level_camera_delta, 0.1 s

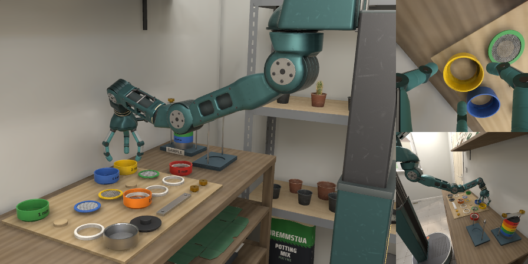R -248 438 1376, 0 100 0, 5 0 -100, 91, tips 0 -54 152, 47 27 153, -47 27 153. Base. Camera 509, 0 25 97, 100 -2 0

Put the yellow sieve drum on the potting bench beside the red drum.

R500502499500503500501t500500500i500500500m500500500
